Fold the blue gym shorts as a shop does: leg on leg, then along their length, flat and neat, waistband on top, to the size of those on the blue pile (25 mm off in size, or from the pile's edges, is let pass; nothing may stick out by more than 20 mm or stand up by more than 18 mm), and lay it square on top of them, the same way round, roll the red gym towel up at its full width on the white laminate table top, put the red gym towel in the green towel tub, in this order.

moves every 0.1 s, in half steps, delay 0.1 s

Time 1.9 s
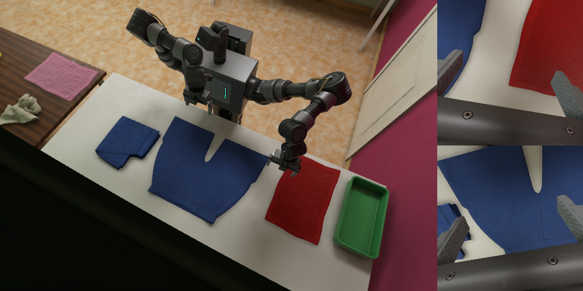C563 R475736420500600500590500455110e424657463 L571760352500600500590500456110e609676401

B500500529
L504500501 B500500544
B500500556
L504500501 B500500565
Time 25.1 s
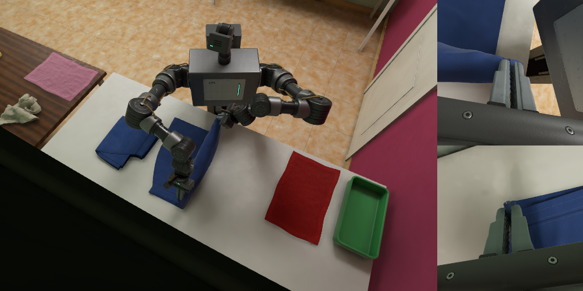C563 R453782324485588456411508545005e417703390 L499749417452575545544475587004e599701394

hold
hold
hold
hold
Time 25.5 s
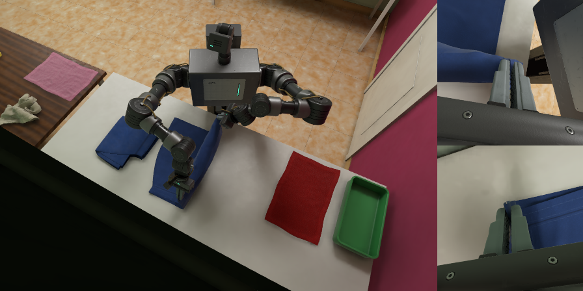C563 R453782324485588456411508545005e417703390 L499749417452575545544475587004e599701394

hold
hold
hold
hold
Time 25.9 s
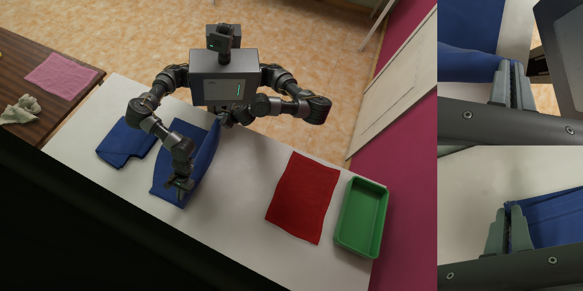C563 R453782324485588456411508545005e417703390 L499749417452575545544475587004e599701394

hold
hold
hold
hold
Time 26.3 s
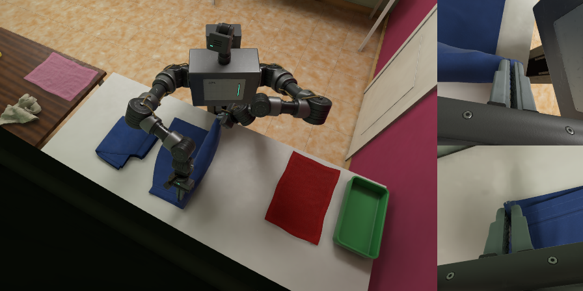C563 R453782324485588456411508545005e417703390 L499749417452575545544475587004e599701394

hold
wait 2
R486498508497500497500 L486498508503500501500
R472500515494500496500 L470500516505498502500
R462506519493500492500 L459510520503498503500
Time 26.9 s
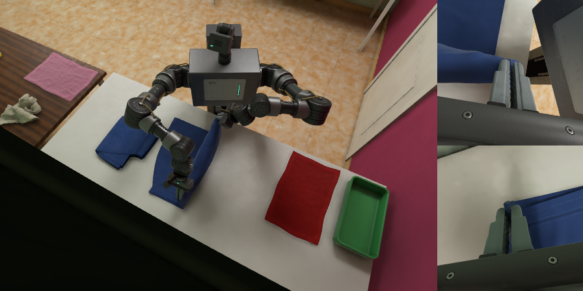C563 R450781325487588454411510545005e413703391 L497749418451574546543474586004e597702393

R462512519495500491500 L455520522503498503500
R464520518497500493500 L459528520501498504500
R468524517497500493500 L461532521502500506500
R468526517497500493500 L461534521502500506500
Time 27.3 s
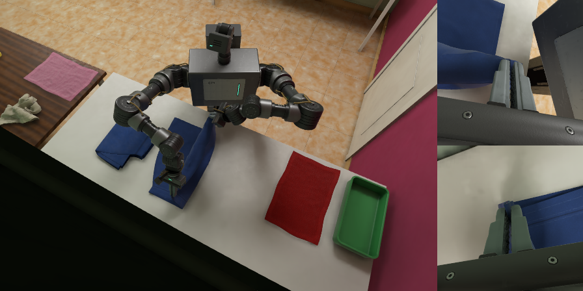C563 R444784328491587451412515544005e404705394 L489753422449573547543474587004e591705390

R466528517497500493500 L461534521504498505500
R464530518495500491500 L459536522
R464530518495500491500 L459538522501498504500
R466530517497500493500 L459538520501498504500
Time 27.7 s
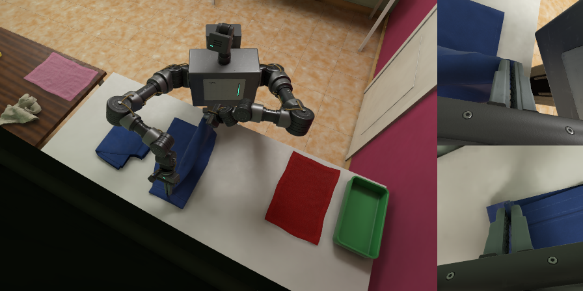C563 R437790332496586449413522544005e393710398 L481760426447570548543474586004e583711387

R468532517497500493500 L460538520501500504500
R468532517495500493500 L460538520
R468534517495500493500e455526528 L460540520
R466534517497500493500e458526529 L459540522
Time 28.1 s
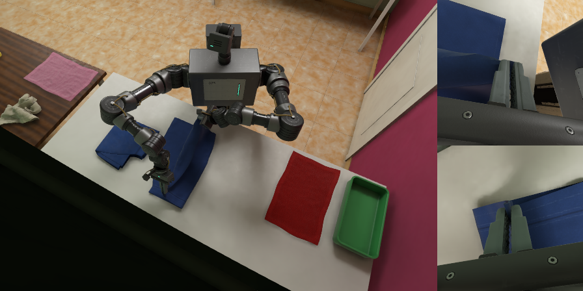C563 R430797335500585447414527543005e383716403 L472768430446569548544474586004e574717384

R467534515496500491500e457530532 L459542522
R467536515496500489500 L461542521
R469536514494500490500 L462540519
R470534512494500485500 L468534517
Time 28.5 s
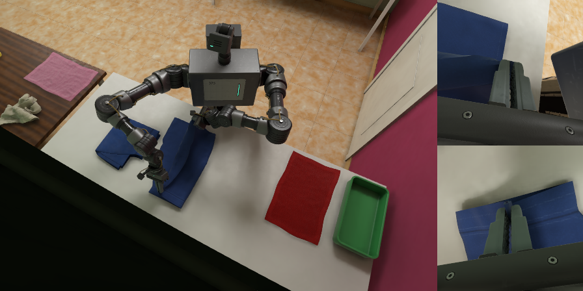C563 R422805339506583444416535542005e372724411 L463778435446569548544474586004e561724383

R473530513495498482500 L475526514
R476524511495498482500 L484520508
R482520509496498484500 L490516506
R489512504496498491500 L495508504
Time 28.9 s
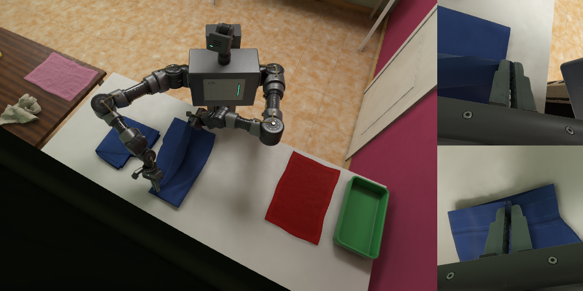C563 R418811341516580442420545540005e363731420 L459783437446569548543474586004e556728384

L498502501
L500500500
hold
hold
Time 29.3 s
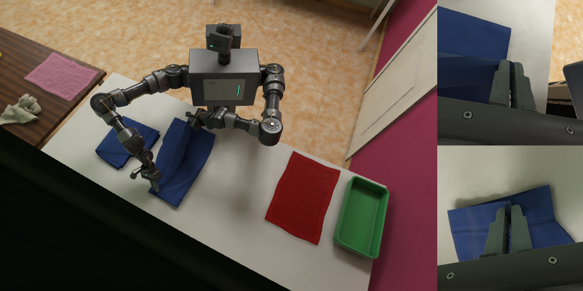C563 R417811341518579441421547539005e362732422 L458783438446569548544474586004e556728384

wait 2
R501498502500500500511
R500496504500500500517
R500494504
R500494504500500500516
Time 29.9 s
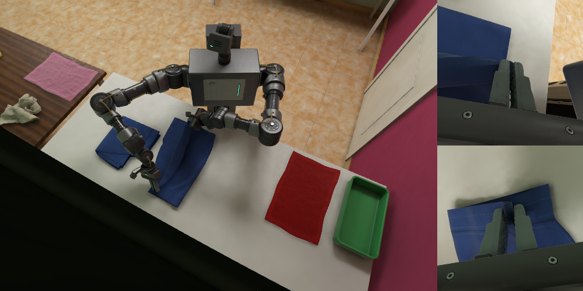C563 R417811342518579441421547539022e362732422 L458783437446569548544474586004e556728384

R500494504
R498494505
R495488510
R492480518500500500504
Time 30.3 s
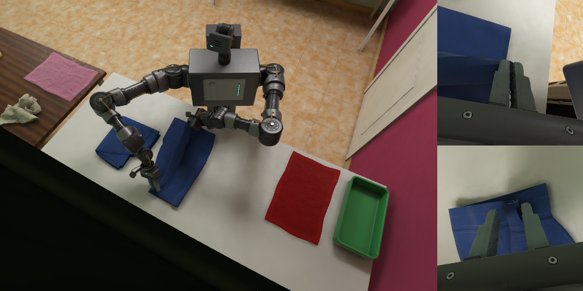C563 R416809343518579441421547539028e361732424 L458783437446569548544474586004e556728384

R487476522
R487474522
R486476520
R490476519502502499500
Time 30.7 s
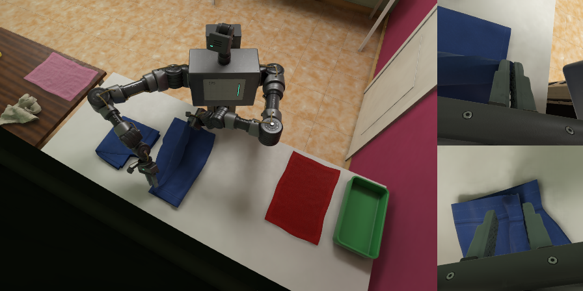C563 R414804347518579441421547539032e358730429 L458783438446569548544474586004e556728384

R492480518506506500500
R496480517511512500504
R499480520516516498500
R497476520519520499500
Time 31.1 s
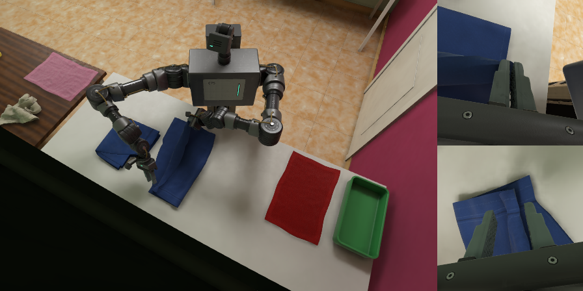C563 R412801351515582444424545546036e358728430 L458783438446569548544474586004e556728384

R496474523521522498500e520460479
R495472526523524498500e524456478
R494470528525526499500
R494468528525528499504
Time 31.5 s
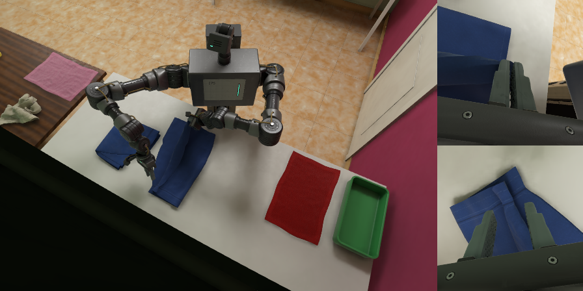C563 R412796355509589455433538564036e361721427 L458783437446569548544474586004e556728384

R494466530527528498500
R494466530527528498500
R496466529527528498500
R496468529525528499503e525456488
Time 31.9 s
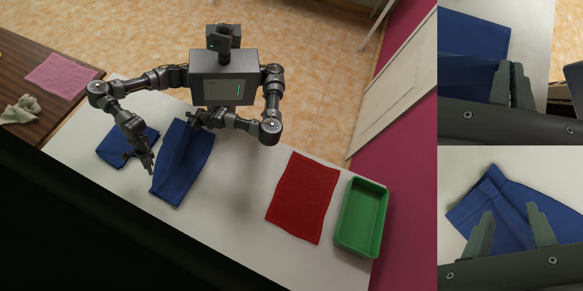C563 R410789362503596471448526582040e365713423 L458783437446569548544474586004e556728384

R496468529525526499500e529450491
R496470527525526499500e528450494
R497472525523524498500e526454496
R496474523521522498500e525458497
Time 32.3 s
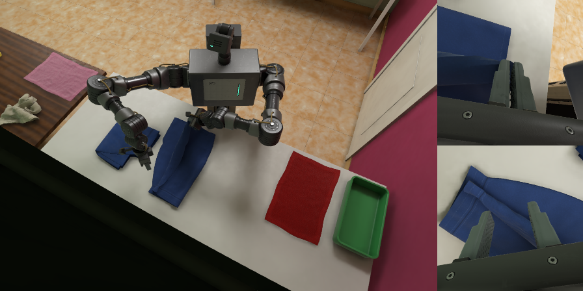C563 R409782368500600490467509594043e372702421 L458783437446569548544474586004e556728384

R495478521517518500500e520470497
R496482517515514499500e514482497
R497490510508508499500
hold
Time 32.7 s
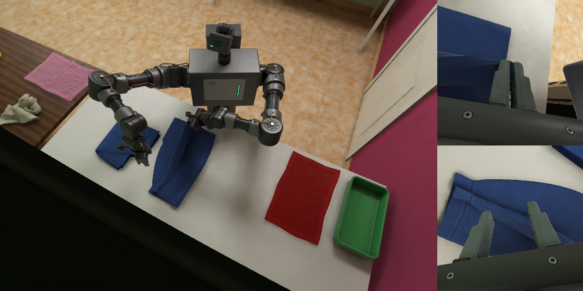C563 R408778371500600500477500597043e375697421 L458783437446569548544474586004e556728384

hold
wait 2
L501498497 B499500500
L500500496 B498500500
L500500494 B496500500
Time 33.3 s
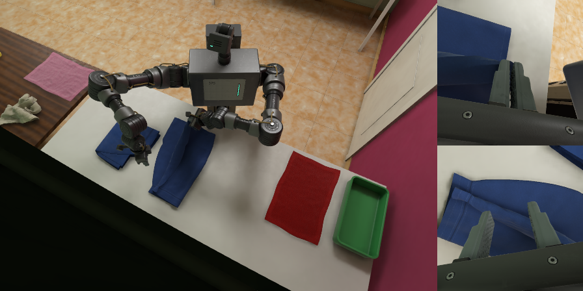C563 R408778371500600500477500597043e375697421 L458783437446569548544474586004e556728384

L501500491 B495500500
L500498489 B494500500
L501498487 B494500500
L501500485 B493500500
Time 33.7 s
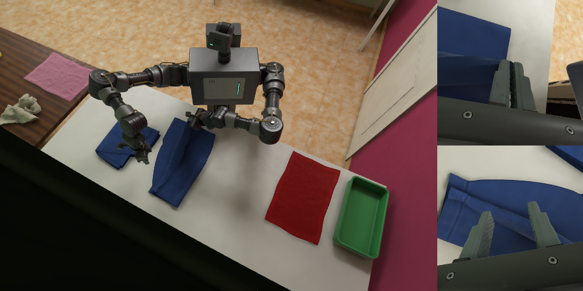C563 R408778374500600500477500597043e375697423 L458783438446569548544474586004e556728386

L502500482e506494500 B491500501
L501500480e508492499 B490500501
L501500480 B489500500
L501500476 B489500500
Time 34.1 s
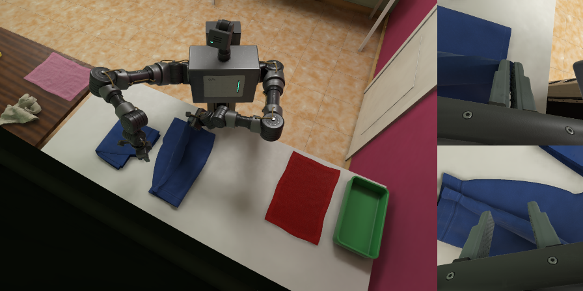C563 R408778378500600500477500597043e375697428 L458783438446569548543474586004e558727390

L501498474 B488500500
L500498472 B487500500
L500500472 B486500500
L502500471 B485500500
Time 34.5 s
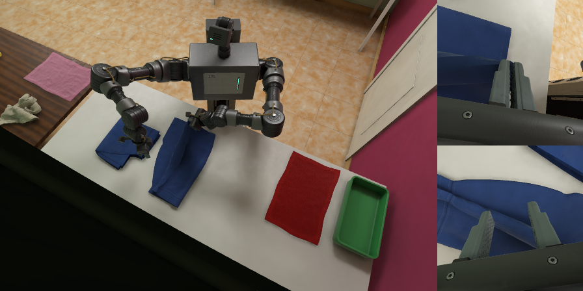C563 R408778383500600500477500597043e375697433 L458783437446569548543474586004e559727396

L501500470 B485500500
L500500468 B484500500
L502500465 B484500501
L502500465 B484500501
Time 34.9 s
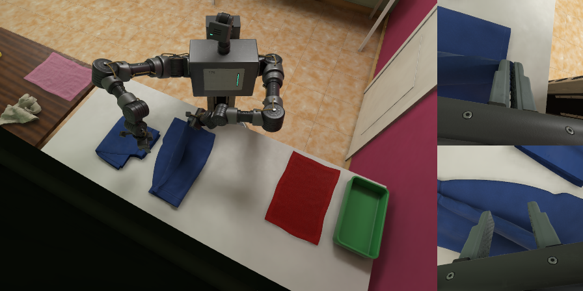C563 R408778390500600500477500597043e375697440 L458783438446569548543474586004e560727403

L502498465 B484500500
L502498465 B483500500
L502500465500498500500 B483500500
L502500465 B483500500
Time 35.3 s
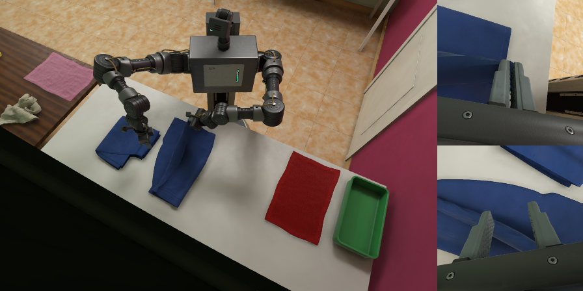C563 R408778397500600500477500597043e374697446 L459783437445569548543474586004e561726408

L501500463 B483500500
L501500463 B483500500
L500500466 B483500501
L500498468 B483500501
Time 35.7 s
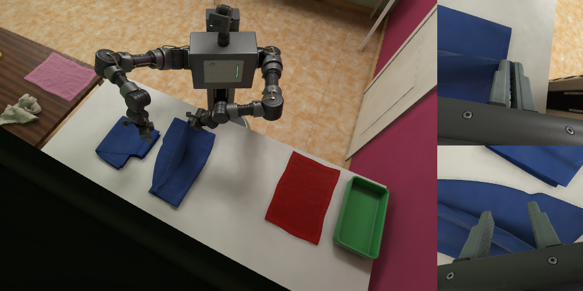C563 R408778405500600500476500597043e374697455 L459783437445569548543474587004e560725418

L501498468 B484500500
L502500467 B485500500
L502502467 B485500500
L501500470 B485500500
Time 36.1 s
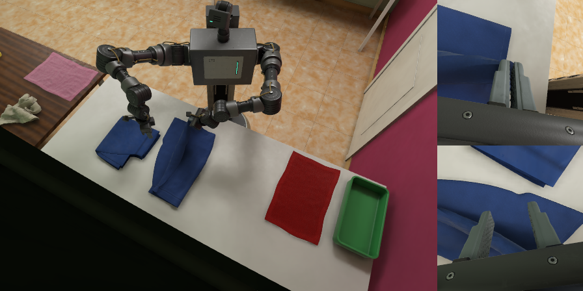C563 R408778411500600500476500597043e374697460 L459783437445569548543474587004e560725423

L500498472 B486500500
L500498472 B486500500
L500500472 B487500500
L501500474 B488500500
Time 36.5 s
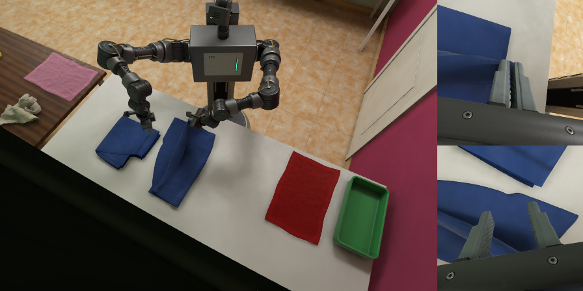C563 R408778418500600500476500597043e374697468 L459783437445569548543474587004e557724431

L500500478 B489500500
L500500478 B490500501
L501500480 B491500501
L502500482 B492500500
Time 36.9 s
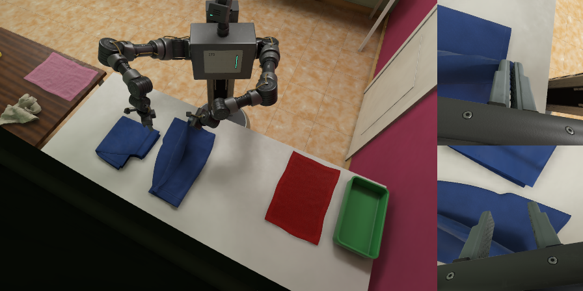C563 R408778422500600500476500597043e374697471 L459783437445569547542474587004e556724435

L501500487 B493500500
L500498489 B494500500
L500500489 B495500500
L501500491 B496500500
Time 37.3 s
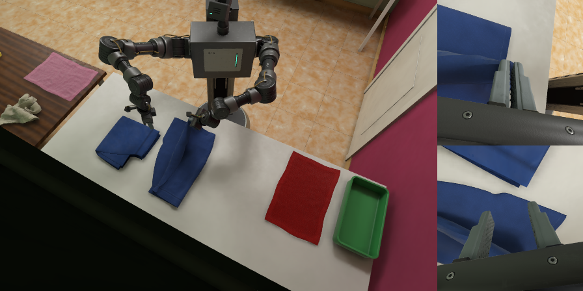C563 R408778425500600500476500597043e374697475 L459783437445569547542474587004e555723439

L502500493 B497500500
hold
hold
L500500500
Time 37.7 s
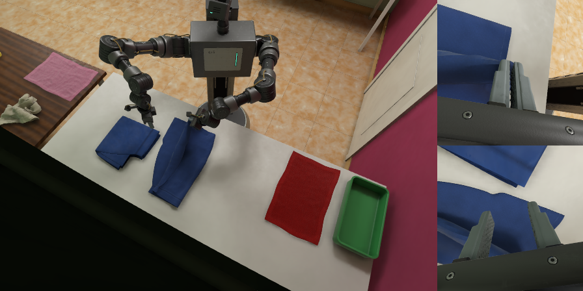C563 R408778426500600500476500597043e374697475 L459783437445569547542474587004e554723440

R501500502 L498500501500502500500 B500500498
R497500503500502500500 B500500497
R495498504 L500498500500500500500 B500500496
R495498504 L504498499 B500500495
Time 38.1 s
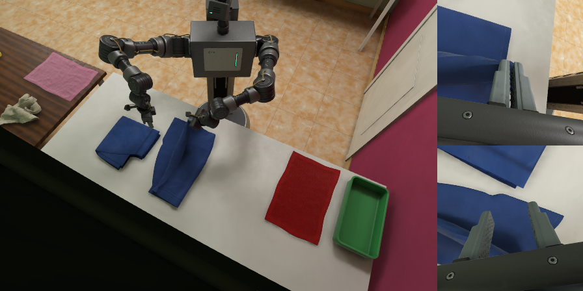C563 R407778427500600500478500597043e373698477 L458783438446569548543474586004e553723440

R497500503 L507500497 B500500494
R498500505 L508500499500498500500 B500500493
R495500504 L510500498 B500500492
R495500504500502500500 L511498496500496500500 B500500491
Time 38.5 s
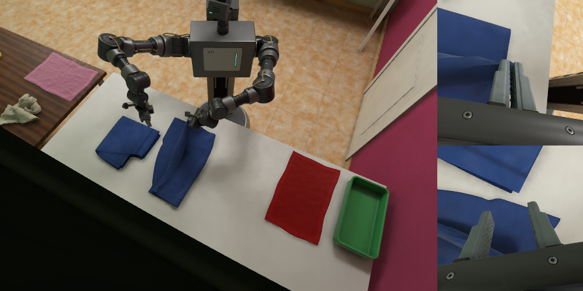C563 R404778429500600500480500598043e371698480 L457783438446569548544474586004e553723438

R495500504 L513500495 B500500490
L515500494500496500500 B500500490
R499498503 L517500495500496500500 B500500489
R497498503 L517498495500496500500 B500500488
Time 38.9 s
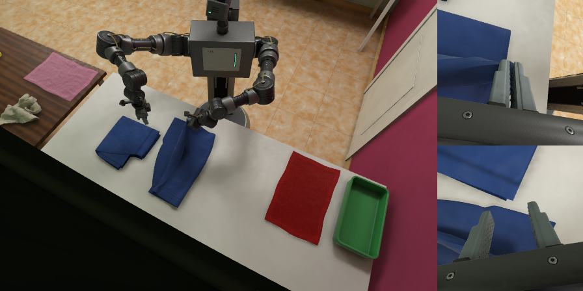C563 R399778433500600500484500599043e368698485 L457783438446569548544474586004e553723436

R497500503500502500500 L519500494500496500500 B500500487
R495500504 L519500493500496500500 B500500486
R497500504 L520500491502494499500 B500500485
R497498504 L522498490502494499500 B500500484
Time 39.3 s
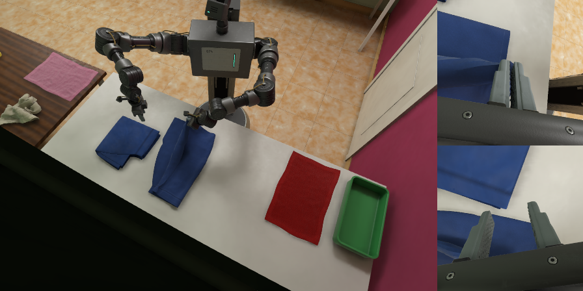C563 R394778438500600500489500599043e365698492 L456783439447569549545474585004e553723433

R497500504 L524498490500494500500 B500500484
R497500504 L527498491500494500500 B500500483
R499500503500502500500 L528500489500494500500 B500500482
R499498503 L528500489500494500500 B500500481
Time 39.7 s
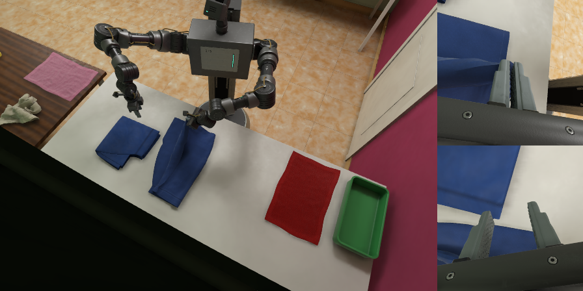C563 R388778445500600500494500600043e362699500 L455783439447569549546474585004e553724430

R498498504 L528500489500492500500 B500500481
L530498487500492500500 B500500480
R499500503 L532500488500492500500 B500500480
R499500503 L534500486500492500500 B500500479
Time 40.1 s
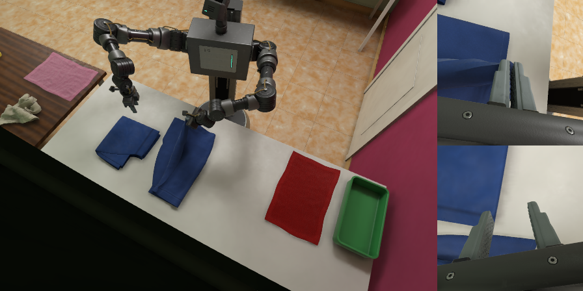C563 R381778453500600500501500600043e359699509 L455783439447569549546474585004e554724426

R498500504 L533500485501492502500 B500500479
L534498487501492502500 B500500478
R498500504 L534498486500492500500 B500500478
R500498503500502500500 L536500484502490499500 B500500477
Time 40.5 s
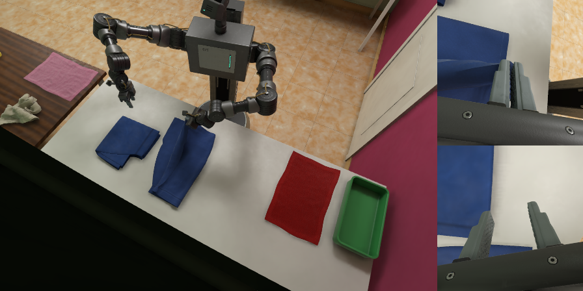C563 R375778462500600500507500600043e356699519 L454783439447569550547475585004e554725421

R500498503 L536500485502490499500 B500500476
R500500503 L539500485500490500500 B500500476
L539500484500492500500 B500500476
R498500501 L540500485500490500500 B500500476
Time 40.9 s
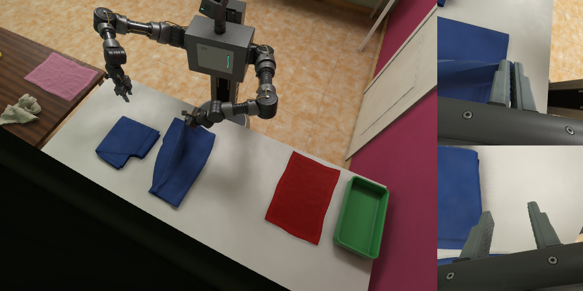C563 R369778472500600500516500599043e354699530 L454783439447569550547474585004e555726417

R498500501 L539500484500490500500 B500500475
L541498482500490500500 B500500475
L540498482500490500500 B500500475
L540500484500490500500 B500500475
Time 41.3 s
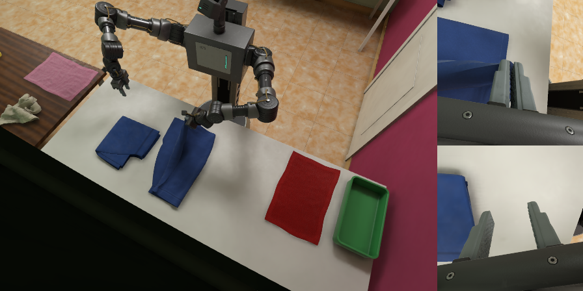C563 R363778483500600500523500597043e353699542 L454783439447569550547474585004e555726412

R501498501 L541500484501490499500 B500500475
L541500483501490499500 B500500475
L542498481500490500500 B500500475
L541498483500490500500 B500500475
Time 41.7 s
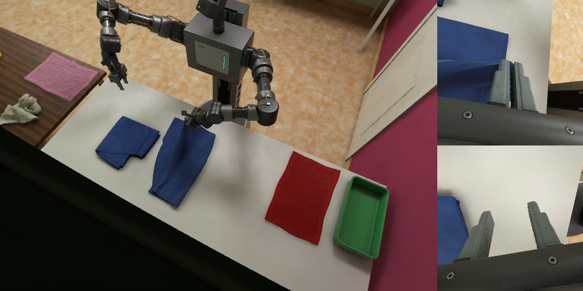C563 R359778494500600500530500595043e353699554 L454783439448569550547474584004e554727408

L541500482500490500500 B500500475
R499500502 L541500482500490500500e553498502 B500500475
L542500482500490500500e553494504 B500500475
L540498483500490500500 B500500475
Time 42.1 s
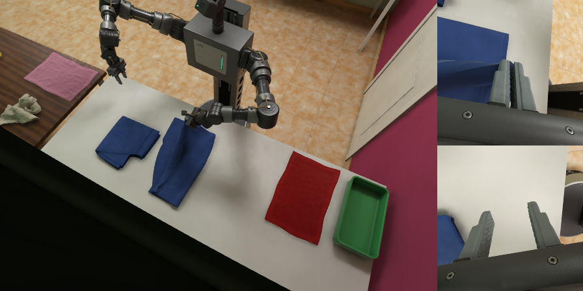C563 R355778505500600500538500593043e354699566 L454783439448569550547474584004e554727405

L539500484500490500500 B500500476
R501500498 L539500483500490500500 B500500476
R502500497 L541500482500490500500 B500500476
L541500484500490500500 B500500477
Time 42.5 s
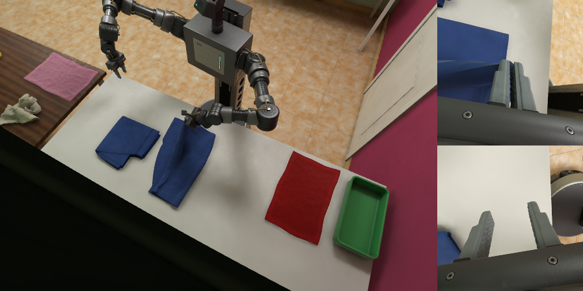C563 R352778516500600500544500590043e356699576 L454783439447569550547474584004e554728402

L541498483500490500500 B500500477
R501500498 L540498484501490498500 B500500477
L537500484501490498500 B500500478
R499500497 L535500485502490501500 B500500479
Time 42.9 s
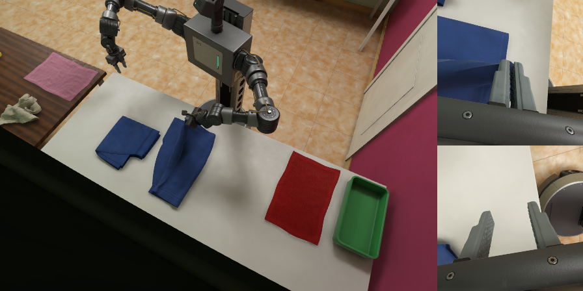C563 R350778526500600500550500586043e358699586 L454783439448569550546474585004e554729399

L535500485502490501500 B500500479
R502498496 L537500485500492500500 B500500479
L536500486500492500500 B500500480
R501500498500498500500 L533500487500492500500 B500500481
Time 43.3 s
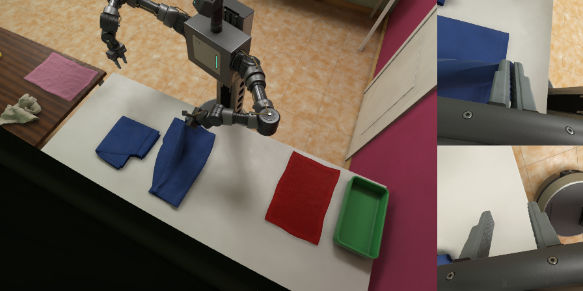C563 R349778534500600500555500583043e360699593 L455783439447569550546474585004e555730398

R499500497 L533500486500492500500 B500500481
R500500496 L532500486500492500500 B500500482
R502500496 L531500487500492500500 B500500483
R501498496 L530498488500492500500 B500500484
